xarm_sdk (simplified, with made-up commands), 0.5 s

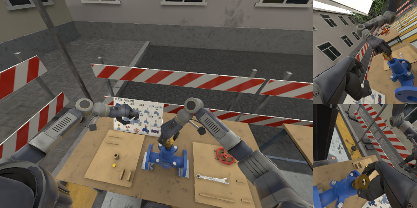R 428 1 1063, 2 1 -100, -57 82 0, 42, tips 16 17 124, 24 73 125, 7 74 125, -10 43 56, -22 42 51. L 479 202 1122, 17 -42 -89, -33 83 -45, 13, tips 18 -27 107, 17 -67 107, 6 -43 74, -10 -40 66, -22 -39 59. Base. Camera 115 15 1640, 70 12 -70, 17 -99 0
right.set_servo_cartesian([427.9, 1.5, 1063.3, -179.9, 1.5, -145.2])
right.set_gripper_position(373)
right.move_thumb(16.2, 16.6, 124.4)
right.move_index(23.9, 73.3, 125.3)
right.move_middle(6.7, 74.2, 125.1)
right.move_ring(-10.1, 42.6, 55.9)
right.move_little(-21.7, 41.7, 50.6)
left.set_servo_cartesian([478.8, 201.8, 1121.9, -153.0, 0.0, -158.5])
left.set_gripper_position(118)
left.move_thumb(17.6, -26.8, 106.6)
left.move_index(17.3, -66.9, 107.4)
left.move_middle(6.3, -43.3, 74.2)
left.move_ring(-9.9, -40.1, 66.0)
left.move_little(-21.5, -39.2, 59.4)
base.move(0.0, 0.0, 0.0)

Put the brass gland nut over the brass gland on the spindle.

right.set_servo_cartesian([428.0, 1.5, 1045.5, -179.8, 1.6, -145.2])
right.set_gripper_position(242)
right.move_thumb(18.2, 37.7, 120.3)
right.move_index(22.6, 63.0, 123.4)
right.move_middle(6.4, 64.0, 122.2)
right.move_ring(-10.5, 42.1, 55.7)
right.move_little(-21.3, 41.7, 50.5)
left.set_servo_cartesian([478.7, 201.8, 1122.0, -153.0, 0.0, -158.5])
left.set_gripper_position(119)
left.move_thumb(17.6, -26.6, 106.7)
left.move_index(17.1, -66.7, 107.3)
left.move_middle(6.2, -43.3, 74.3)
left.move_ring(-9.9, -40.2, 65.5)
left.move_little(-21.5, -38.7, 59.0)
base.move(0.1, 0.1, 0.0)
